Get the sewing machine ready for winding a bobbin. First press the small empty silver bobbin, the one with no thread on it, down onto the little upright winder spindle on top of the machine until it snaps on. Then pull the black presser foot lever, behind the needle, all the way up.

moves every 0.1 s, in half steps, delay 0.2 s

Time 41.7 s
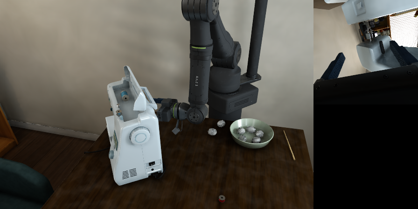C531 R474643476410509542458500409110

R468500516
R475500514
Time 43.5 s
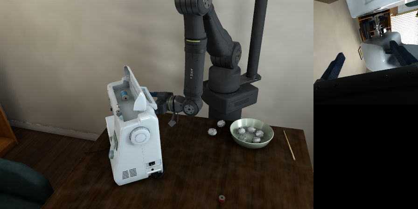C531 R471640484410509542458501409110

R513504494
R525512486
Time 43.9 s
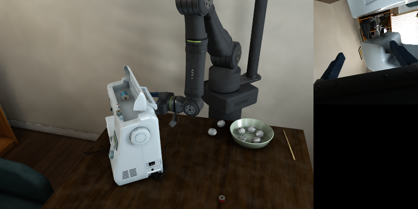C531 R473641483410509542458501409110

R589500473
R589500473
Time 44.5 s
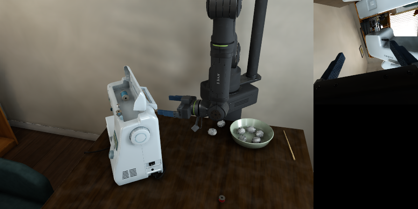C531 R497641475409509542458500409110

hold
hold
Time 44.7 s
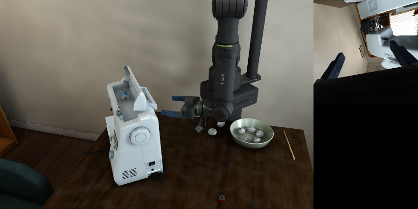C531 R499642475410509542458500409110

hold
hold
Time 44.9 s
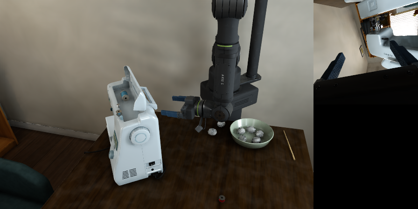C531 R499642475410509542458500409110

hold
hold
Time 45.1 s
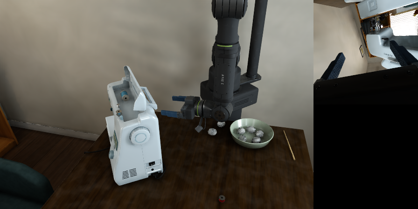C531 R499642475410509542458500409110

hold
hold
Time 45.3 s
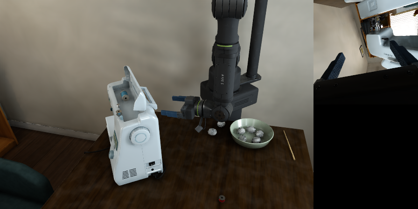C531 R499642475410509542458500409110

hold
hold
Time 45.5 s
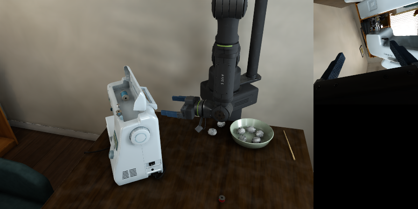C531 R499642475410509542458500409110

done
